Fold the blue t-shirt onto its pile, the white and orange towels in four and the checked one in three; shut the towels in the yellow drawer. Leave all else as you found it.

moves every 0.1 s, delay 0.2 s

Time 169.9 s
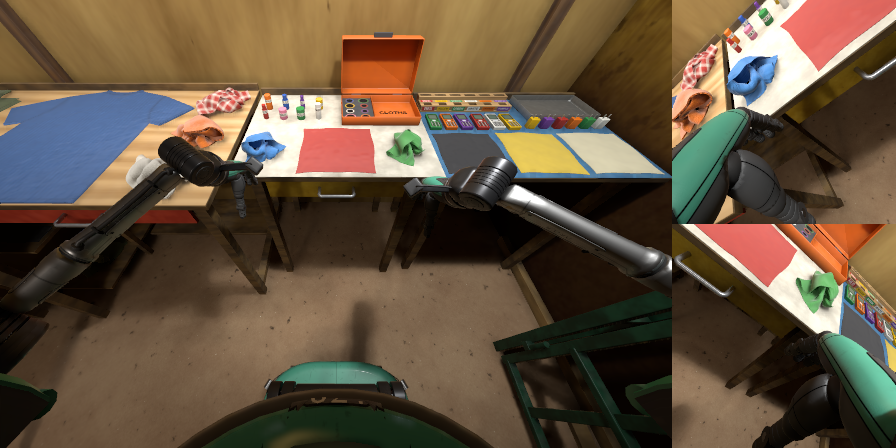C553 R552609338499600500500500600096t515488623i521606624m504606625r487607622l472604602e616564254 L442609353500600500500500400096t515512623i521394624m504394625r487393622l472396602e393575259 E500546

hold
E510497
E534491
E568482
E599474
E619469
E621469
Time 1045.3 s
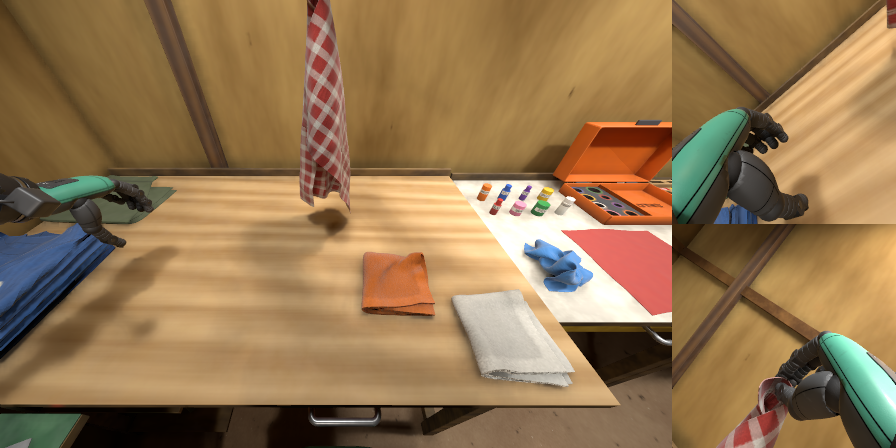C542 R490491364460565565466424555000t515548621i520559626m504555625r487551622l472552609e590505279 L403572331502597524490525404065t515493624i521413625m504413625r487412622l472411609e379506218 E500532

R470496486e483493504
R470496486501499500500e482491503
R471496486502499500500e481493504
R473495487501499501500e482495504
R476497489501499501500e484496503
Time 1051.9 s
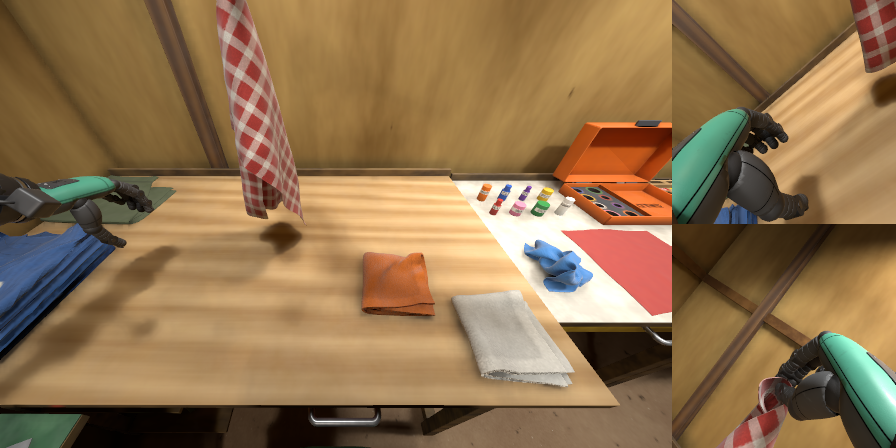C542 R464487352456562565465422552000t515548621i520559626m504555625r487551622l472552609e573499283 L403572331502597524490525404065t515493624i521413625m504413625r487412622l472411609e379506218 E500532

R498503489
R497504484
R497505480
R497505479
R496506479e503497497
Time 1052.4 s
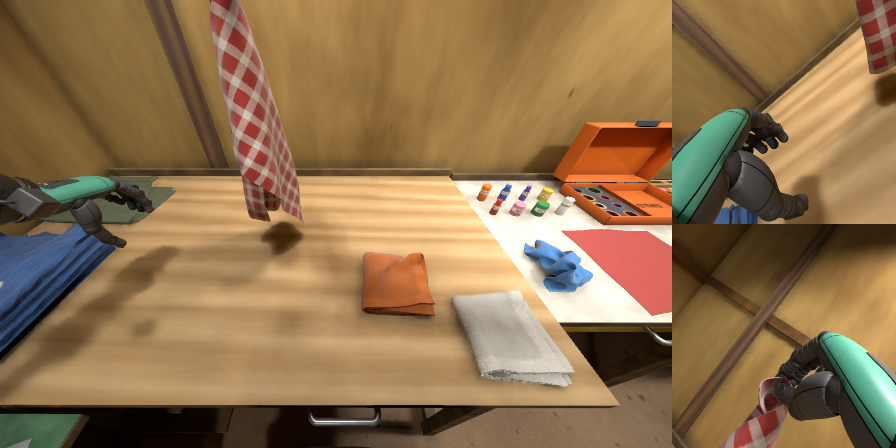C542 R463489347456562565465422552000t515548621i520559626m504555625r487551622l472552609e573500283 L403572331502597524490525404065t515493624i521413625m504413625r487412622l472411609e379506218 E500532

R496506478e502495496
R496506478
R497505479
R496506479
R496506480
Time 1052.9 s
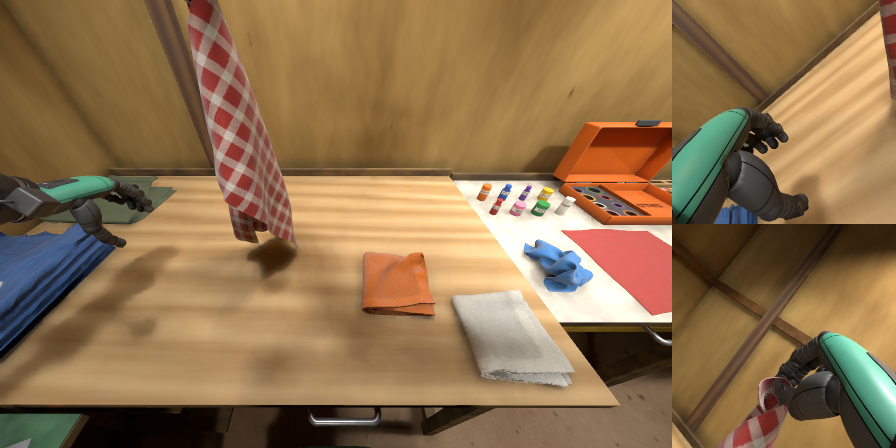C542 R461492335457562565465422551000t515548621i520559626m504555625r487551622l472552609e575498282 L403572331502597524490525404065t515493624i521413625m504413625r487412622l472411609e379506218 E500532

R496508481
R497509484
R497511489e499499500
R497513494e499501501
R497516499e499504503
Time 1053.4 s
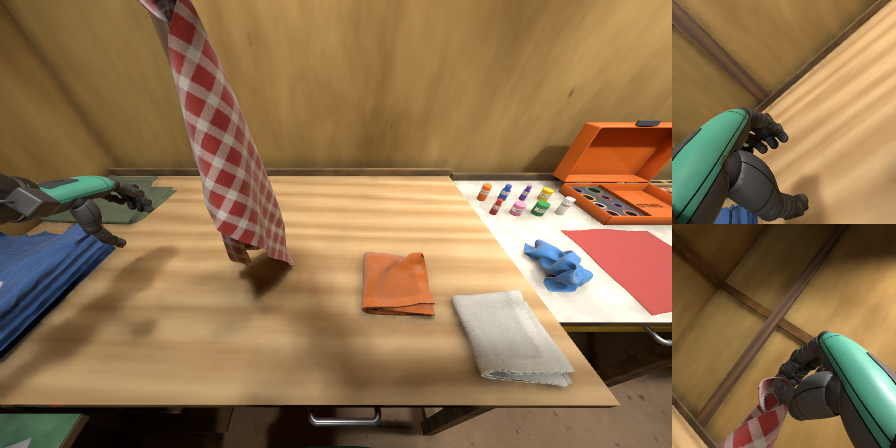C542 R459497326456562565465422551000t515548621i520559626m504555625r487551622l472552609e574498282 L403572331502597524490525404065t515493624i521413625m504413625r487412622l472411609e379506218 E500532

R497518503e499507505
R498518507e499509506
R498519509e499509506
R498518511e499508505
R498517513
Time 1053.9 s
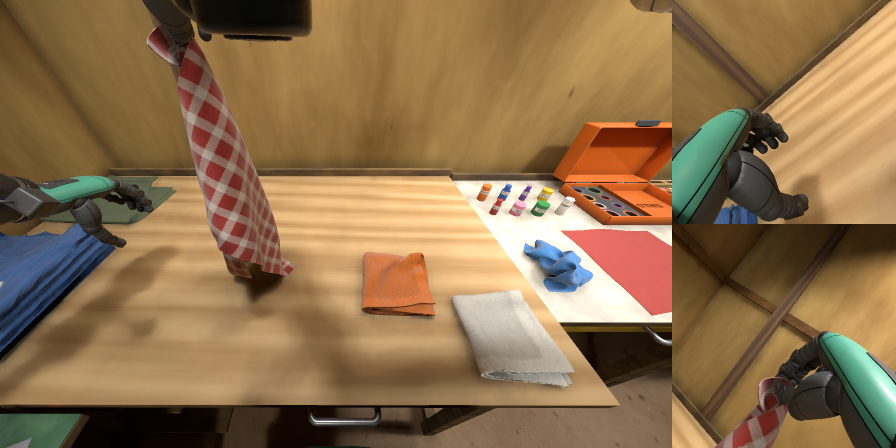C542 R458506327457562565465422552000t515548621i520559626m504555625r487551622l472552609e574500284 L403572331502597524490525404065t515493624i521413625m504413625r487412622l472411609e379506218 E500532

R498516515499500499500
R497515516
R497515516499500500500
R498514517499500500500
R498514517
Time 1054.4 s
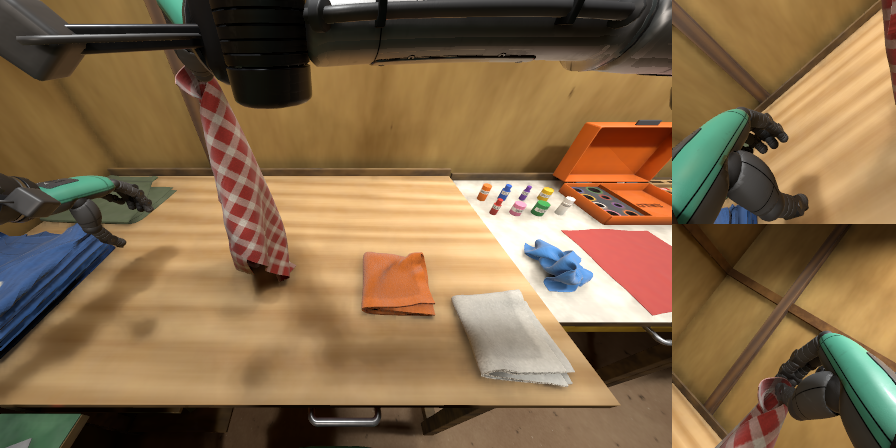C542 R456515334457563564464423552000t515548621i520559626m504555625r487551622l472552609e572505287 L403572331502597524490525404065t515493624i521413625m504413625r487412622l472411609e379506217 E500532

R498514517499500499500e496507504
R498514516e496505503
R498514517
R498515517499500500500
R498514517
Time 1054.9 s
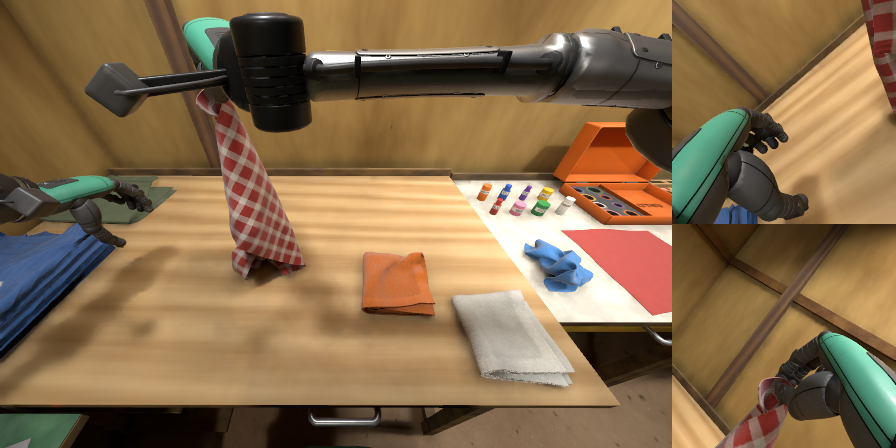C542 R455523343458565563463424554000t515548621i520559626m504555625r487551622l472552609e570510289 L403572331502597524490525404065t515493624i521413625m504413625r487412622l472411609e379506218 E500532

R498514517499500499500
R497514517
R497514516e495507503
R498514516499500500500
R498514517
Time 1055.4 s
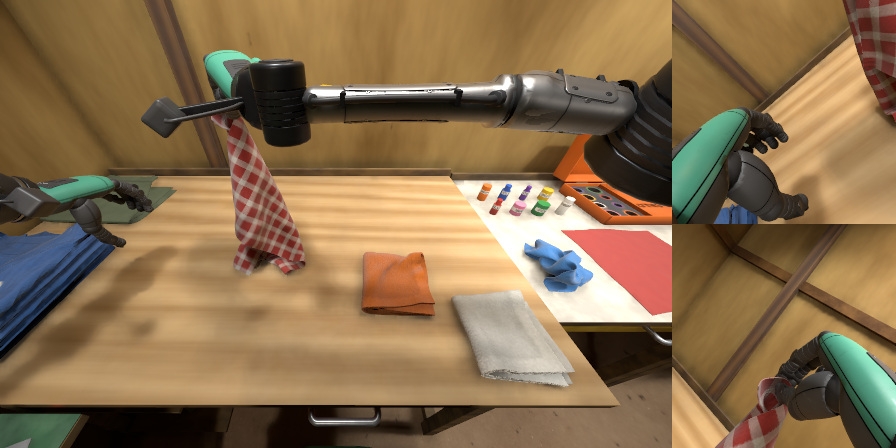C542 R453531353458566562463425555000t515548621i520559626m504555625r487551622l472552609e568515292 L403572331502597524490525404065t515493624i521413625m504413625r487412622l472411609e379506217 E500532

R498515517499500499500
R498514517
R498514517
R497514516500500500500
R498514516499500499500e492506502
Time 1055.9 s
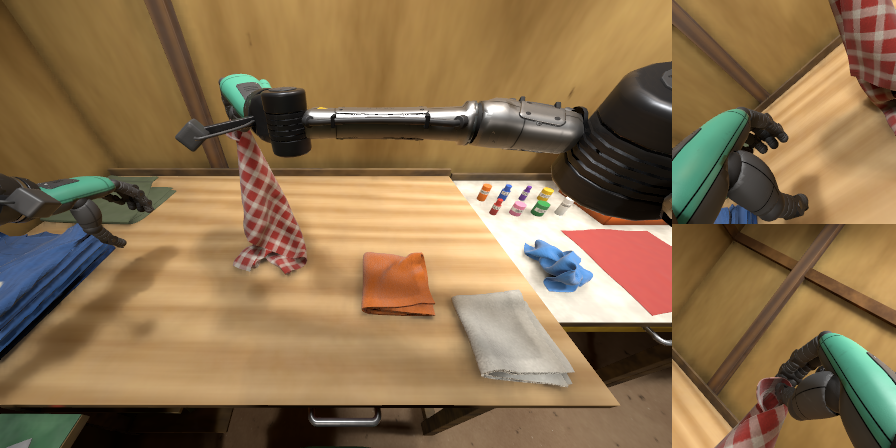C542 R452539362459568561462427556000t515548621i520559626m504555625r487551622l472552609e564520294 L403572331502597524490525404065t515493624i521413625m504413625r487412622l472411609e379506218 E500532

R498514517e490505502
R498514517
R498513515499500500500
R498511513
R499508510
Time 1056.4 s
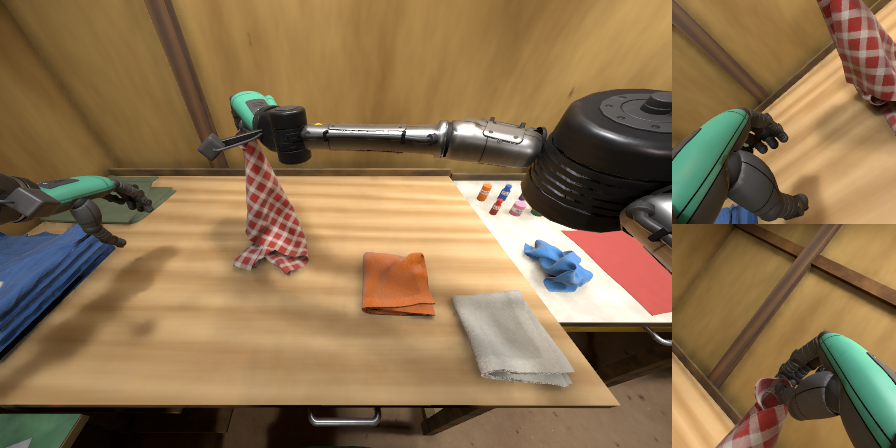C542 R451547371459569560461428557000t515548621i520559626m504555625r487551622l472552609e560525295 L403572331502597524490525404065t515493624i521413625m504413625r487412622l472411609e379506218 E500532

R499505506
hold
R500500500
R501500500500501499500
hold
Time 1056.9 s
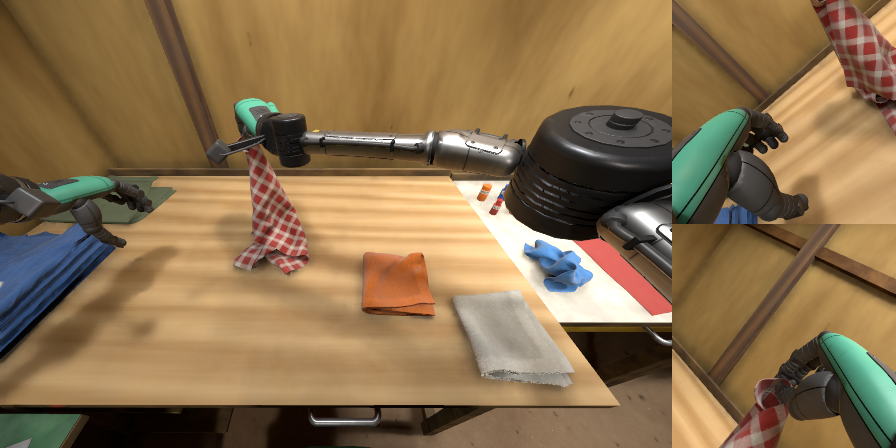C542 R450550375459569559461428557000t515548621i520559626m504555625r487551622l472552609e557528296 L403572331502597524490525404065t515493624i521413625m504413625r487412622l472411609e379506218 E500532

R500499500500500500500
hold
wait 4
L503501499t500496500i500504500m500504500r500504500l500503500
L507503499499501500500t500490500i500510500m500510500r500510500l500508500
L512506499499503500500t500488500i500512500m500512500r500512500l500511500
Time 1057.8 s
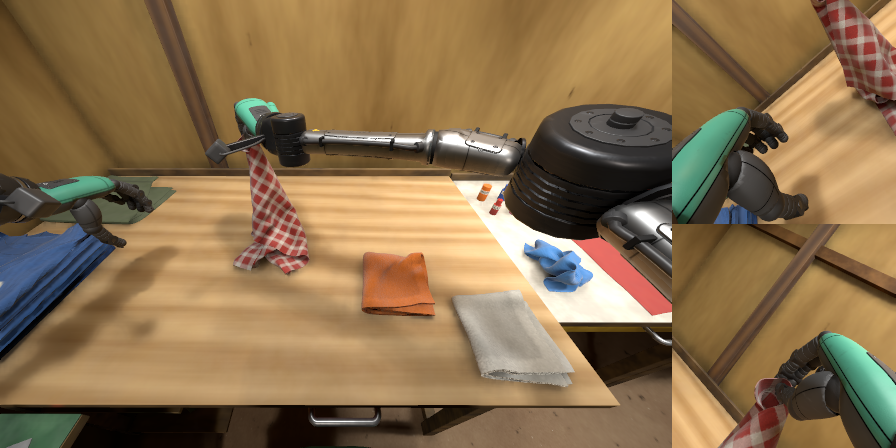C542 R450550375460570559461428558000t515548621i520559626m504555625r487551622l472552609e556527296 L403572331502597524490525404065t515493624i521413625m504413625r487412622l472411609e379506218 E500532

L517509498499504500500t500492500i500504500m500502500r500506500l500505500
L520511497498504501500t500501500i500501500m500501500r500501500l500500499
L522513497498504501500t500498500i500502500m500503500r500502500l500502500
L523513498498504500500t501490498i500507499m500505499
L524513498498504500500t500499500i500502500m500502500r500502500
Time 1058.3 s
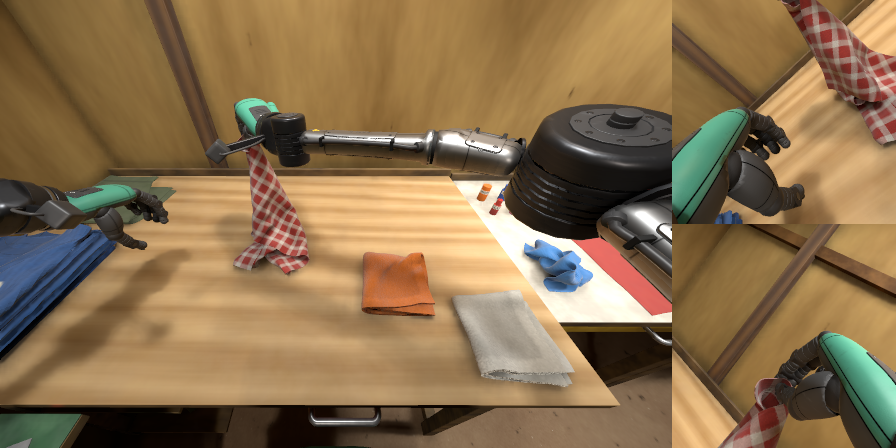C542 R450550375460570560461428558000t515548621i520559626m504555625r487551622l472552609e556527296 L411576330503598522485522404047t515484624i521423625m504421625r487422622l472420609e377508220 E500532

L524512498498504500500t500495500i500503500m500502500r500501500
L524513497498505500500t499504501i500498501m500500501
L523513497498505500500
L523512497498505501500
L522511498498504501500t500501500
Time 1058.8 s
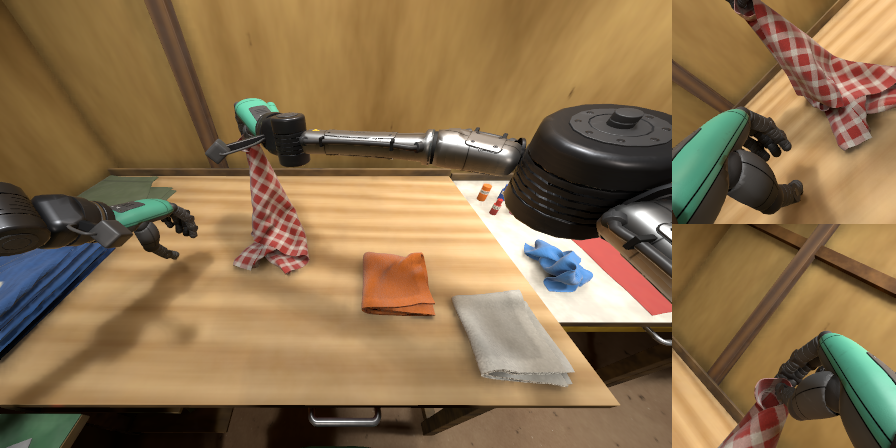C542 R450550375460570560461428558000t515548621i520559626m504555625r487551622l472552609e556527296 L423584329504598518477518404038t515479624i521427625m504426625r487425622l472423609e374518226 E500532

L519510498499503500500
L513507498499503500500
L508504499
L504502500
L502500500
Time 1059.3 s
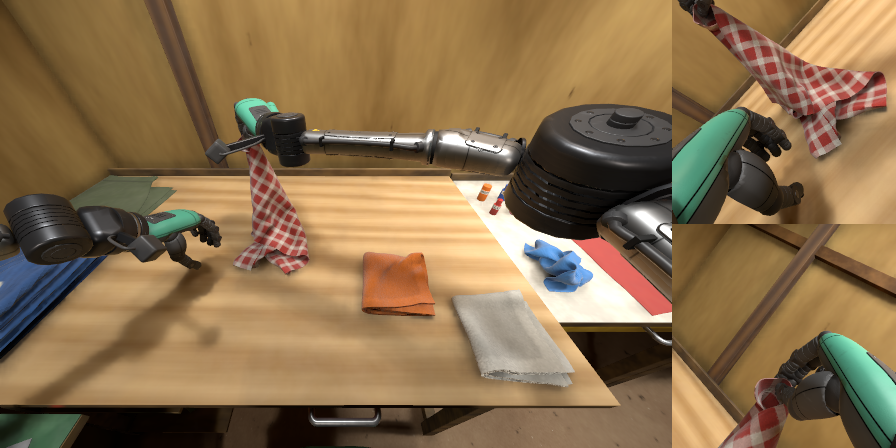C542 R450550375460570559461428558000t515548621i520559626m504555625r487551622l472552609e556527296 L433589327504599514471515406040t515481625i521426626m504425626r487425622l472423609e372533230 E500532

hold
hold
L501502500501500499500t500497500i500504500m500504500r500503500l500502500
L503504501503499499500t501495499i500503499m500502499r500504500l500504500
L506507502507498498500t501487498i500507499m500504499
L508510502510497498500t500499500i500502500m500501500
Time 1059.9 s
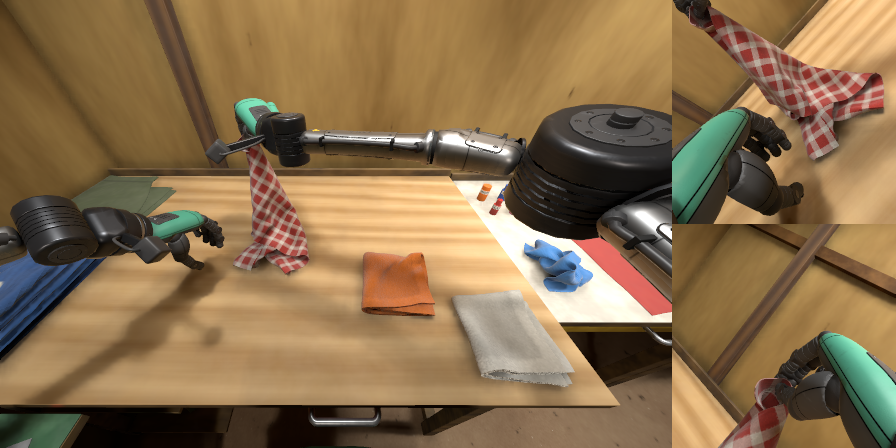C542 R450550375460570559461428558000t515548621i520559626m504555625r487551622l472552609e556527296 L434590328505599515471516406039t515480625i521426626m504426626r487425622l472423609e372536231 E500532

L510513502511497497500t500494499i500504500m500503500
L511514503512497497500t499505501i500498500m500501500
L510515503513496497500
L510515503513496497500t500503501i500499500r500501500l500502500
L509514504510497497500
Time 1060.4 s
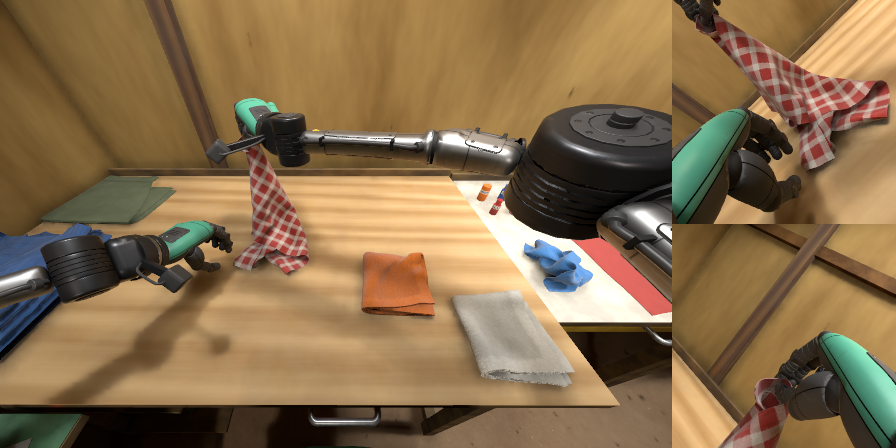C542 R450550375460570559461428558000t515548621i520559626m504555625r487551622l472552609e556527296 L438595330508594532476533409026t515473624i521432625m504430625r487429622l472427609e372539231 E500532

L507514505507498498500r500501500l500501500
L505515505504499499500
L503514505
L502509504
L501505502
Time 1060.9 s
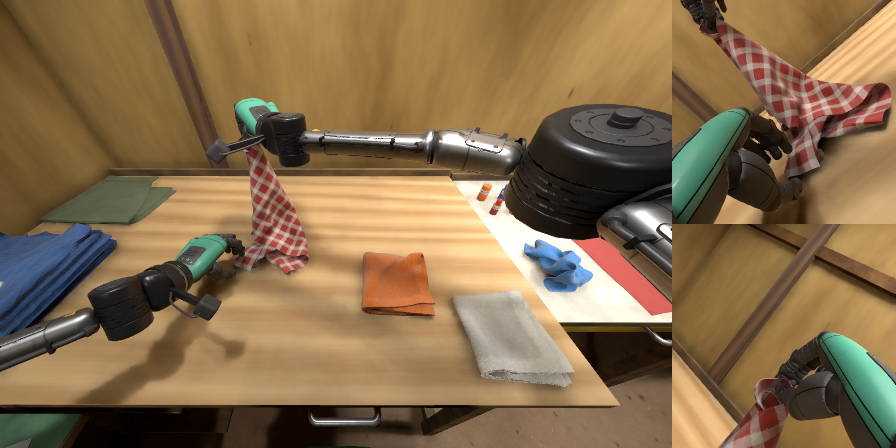C542 R450550375460570559461428558000t515548621i520559626m504555625r487551622l472552609e556527296 L442603332510588547483548414030t515476624i521431625m504430625r487430622l472428609e374554230 E500532

L501503501
hold
Lt500502500
Lt500503500
Lt500502500i500499500r500501500
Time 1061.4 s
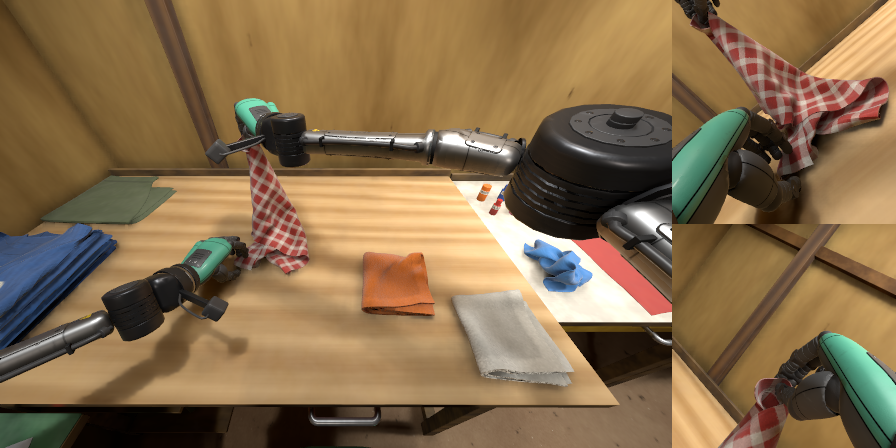C541 R450550375460570560461428558000t515548621i520559626m504555625r487551622l472552609e556528296 L443606334510588547482548414028t515473624i521431625m504430625r487430622l472428609e375558231 E500532

R500500500 L500501503498500501500t500503501i500500501m500501500
L501501505495500501500t500501501i500502500m500502500r500503500l500503500
L501501505t500499500i500502500m500501500r500505500l500505500
L501502504t501489497i500506498m500503499r500505500l500506500
L500502503502500500500t502479494i499511497m500506498r500504500
L501501502505500499500t502478493i499512497m500507498
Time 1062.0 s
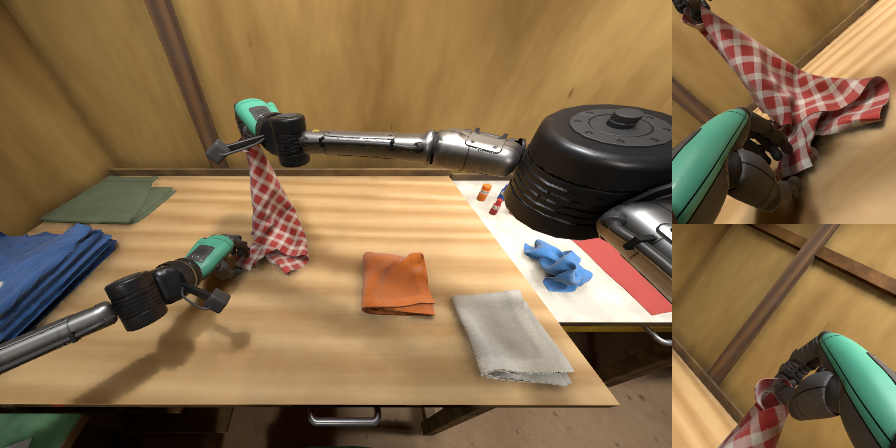C542 R450550375460570560461428558000t515548621i520559626m504555625r487551622l472552609e556528296 L443606335509590543482544412027t515473624i521432625m504432625r487433622l472430609e375559232 E500532

L501499501507500499500t503475490i499514496m500508498r500502500l500502500
L501499501507500499500i500511496m500507498r500503500l500503500
L501499501506500499500i500513496m500506499r500504500l500504500
L501499501505500499500t502483492i500514495m500506499r500504500l500504500
L501499501503500499500i499515495m500507499r500503500l500504500
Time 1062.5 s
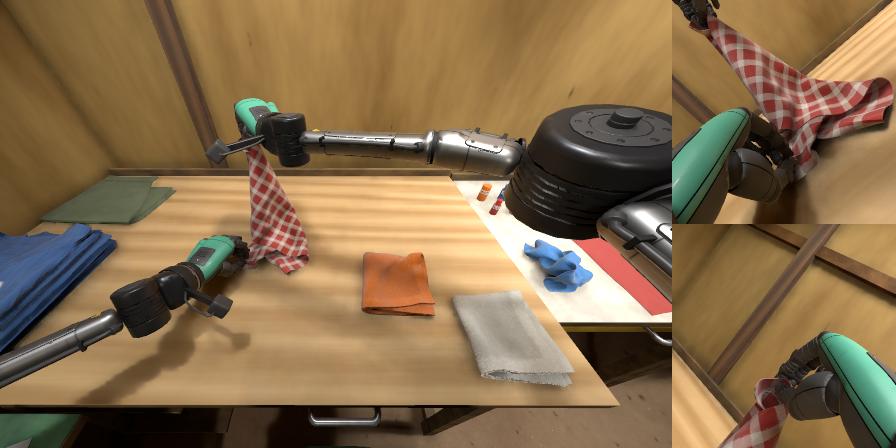C542 R450550375460570559461428558000t515548621i520559626m504555625r487551622l472552609e556528296 L444607336510586550482551416000t516454619i520440624m504439623r487438622l472436609e376563230 E500532

L500498501502500499500t502481491i499516494m501507498r500503500l500503500
Lt502481490i499517494m501507497r500503500l500503500
L500500500501500500500t502480490i500518494m501508497r500503500
Ll500502500
Lt502479489r500502500
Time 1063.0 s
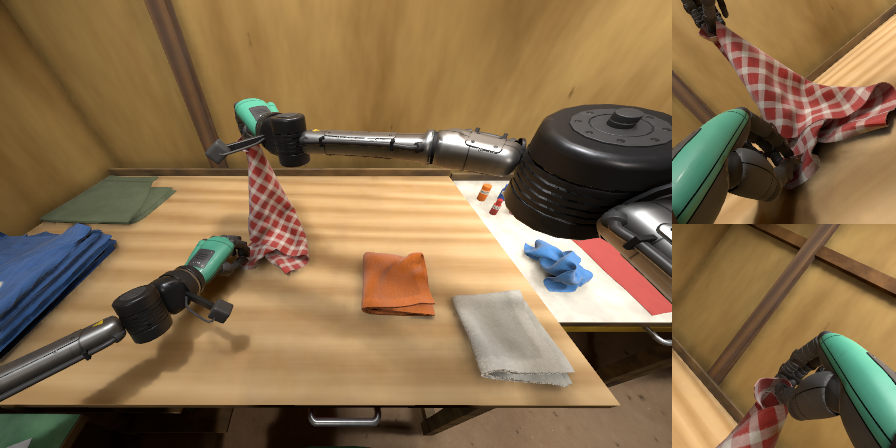C542 R450550375460570559461428558000t515548621i520559626m504555625r487551622l472552609e556528296 L444606337512583555483556419000t517454620i520440625m504441624r487443622l472441610e377565229 E500532

L500499500t502478489i499519493m500509497l500502500
L501499500
Li498519492r500501500
Lt501476488i497520492m501509496r500502500l500502500
Lm501509496
hold
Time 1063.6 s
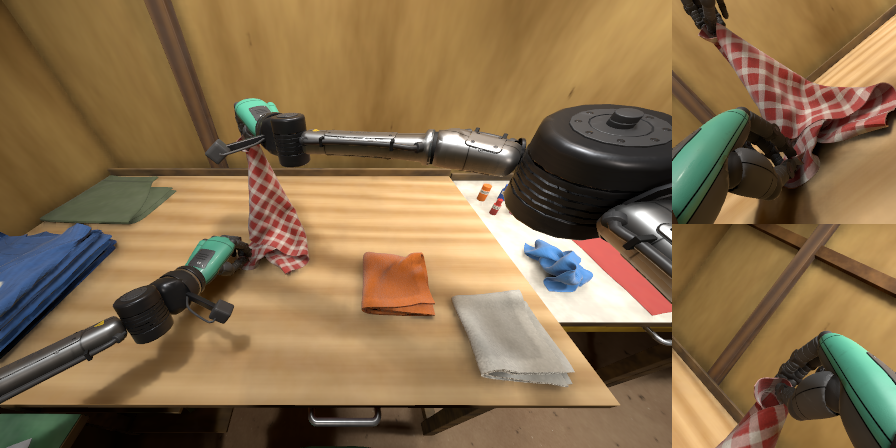C542 R450550375460570559461428558000t515548621i520559626m504555625r487551622l472552609e556528296 L444606337511583555483556419000t518455621i523441626m504443625r487446622l472444610e377565229 E500532

Lm500510496r500501500
Lt502478488i495520492r500502500l500501500
hold
Li495519492l500502500
Lt505479488m501507497r500501500
Li496520491
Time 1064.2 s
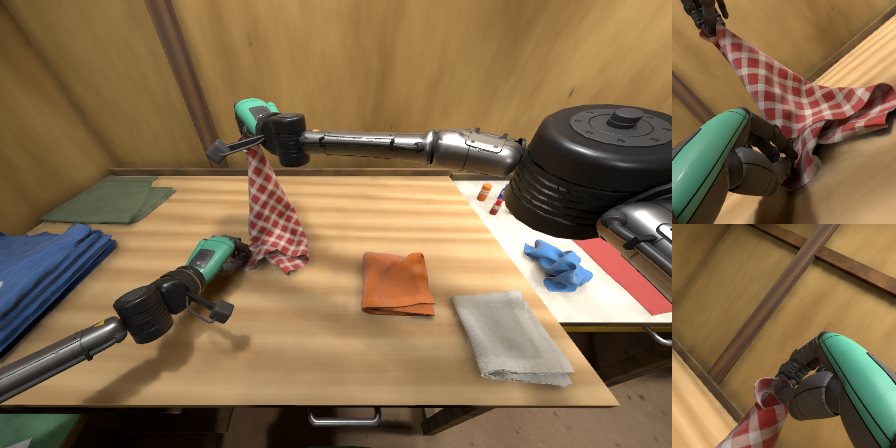C542 R450550375460570559461428558000t515548621i520559626m504555625r487551622l472552609e556528296 L444606337511583555483556419000t514450620i524443626m504447624r487449622l472446610e377565229 E500532

R501501500 L499499500
R501503501 L498497500500501500500
R501507503 L496494499499502500500i493517493r500501500l500501500
R502511504499500500500 L495491498498503500500
R503514505499500499500 L493489498498504501500i494517492m500508496
R504517506e499506501 L492488498497505501500i500522490m501509496
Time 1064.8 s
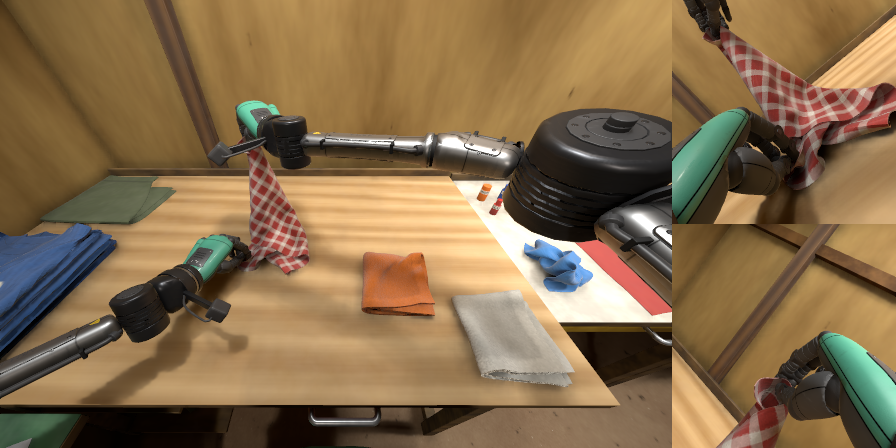C542 R450551375460570559461428558000t515548621i520559626m504555625r487551622l472552609e556529296 L443605337512583555482556419000t515448619i525446625m504446624r487450622l472448610e376563229 E500532

R504518507499500499500 L490489498497506501500t507480489
R505518508 L489490498497506501500
R505517507499500499500 L488491498496507501500
R505518506498500499500 L488492498496507502500
R505517507 L487494497496507502500
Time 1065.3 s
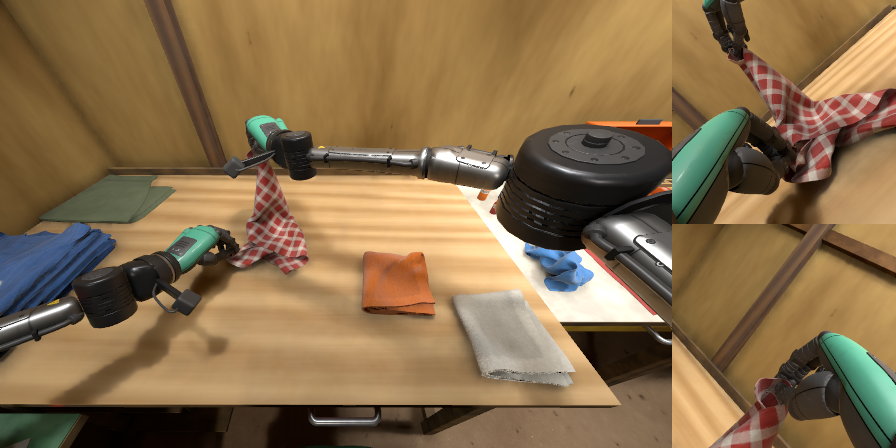C542 R452560379461571558460430559000t515548621i520559626m504555625r487551622l472552609e556533296 L439599336515586549473552419000t515446619i523444626m504446625r487451622l472449610e372545230 E500532

R506518507499500499500 L487495497495507502500
R506518507498500499500 L487495498495507502500
R506518507498500499500 L487495498496507502500
R505518506499500499500 L486495497496507502500
R506517506499500499500e497506500 L486495497495507502500
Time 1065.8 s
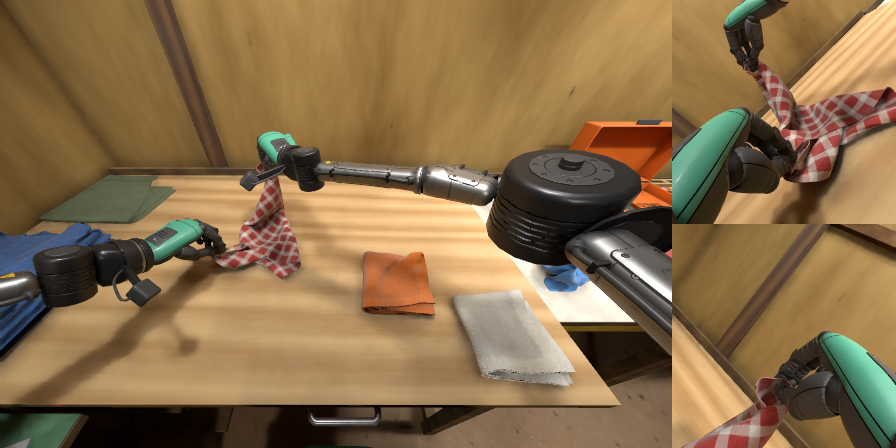C542 R455570383462574556459432561000t515548621i520559626m504555625r487551622l472552609e556538296 L432596334518590540461544419000t515446619i523444626m504446625r487451622l472449610e373527231 E500532

R505516506498500499500 L487496498495506502500
R505514507 L489496498496506502500
R504513505499500499500 L491497498497505501500
R504509503 L493497499498503501500
R502504502 L496498499499502501500
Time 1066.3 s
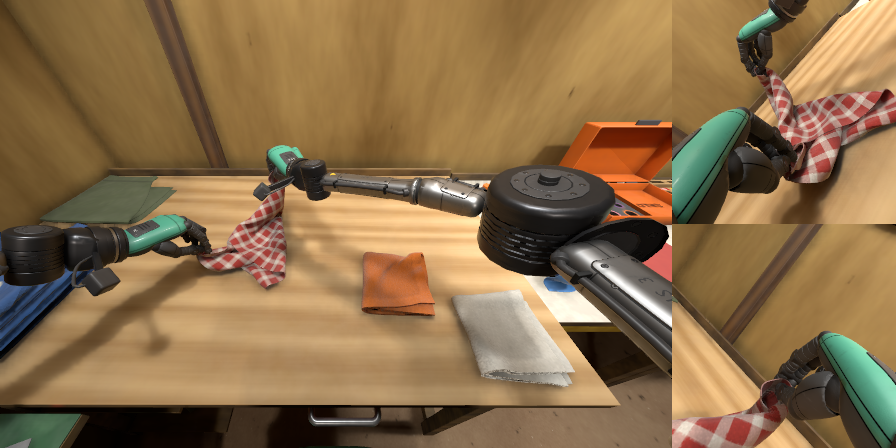C542 R458579386463576554458435563000t514548621i520559626m504555625r487551622l472552609e554542296 L425594333519593530450536421000t515446619i523444626m504446625r487451622l472449610e376515233 E500532

hold
hold
hold
R500500499498500499500
R500500499497500498500t504517491i500483493m500494496r500502500l500502500
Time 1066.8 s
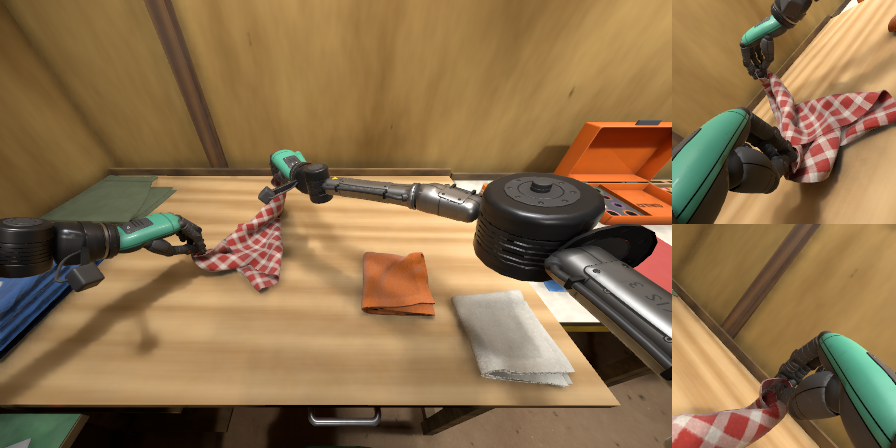C542 R459582387464576554457435563000t515548621i520559626m504555625r487551622l472552609e554544296 L423593332519594528446534423000t515446619i523444626m504446625r487451622l472449610e376513234 E500532

R499500500495500496500t502500499i501494497m500501499r500508500l498508500
R499500500493500495500t501484503i501503499m500508500r500510500l500512500
R499498501492500495500t500481503i501506499m500509500r500507499
R499498500491500494500t500484504i501502501m500504501r500504500l501504500
R500497501491500494500t500489502i500505501m500505501r500507500l501505500e477471493
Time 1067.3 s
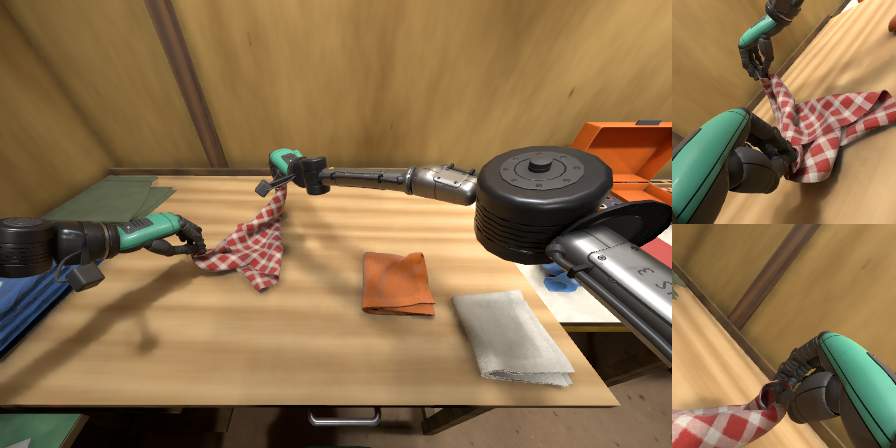C542 R459583387468583546453444568003t515541622i521559625m504559625r487558622l471561609e550537296 L423593332519594528447534423000t515446619i523444626m504446625r487451622l472449610e376513234 E500532

R501496501492501495500t500490500i500508500m500508500r500510501l500510500
R501495500492501495500t500491500i500511500m500510500r500512500l500510500e485490496
R501494499491501494500i500508500l500508500e493503499
R500495498490500494500m500504500r500505500
R501495499491499494500
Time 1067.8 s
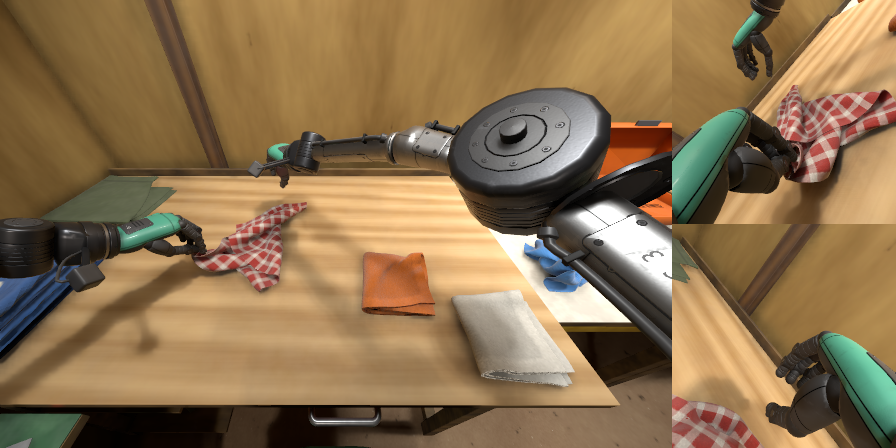C542 R459582387478592534449460576034t515522624i521571625m504571626r487571622l472573609e540525294 L423593332519594528447534423000t515446619i523444626m504446625r487451622l472449610e377513234 E500532

R501496498493499495500l500501500
R501497498495500497500
R501498499497500498500
hold
hold
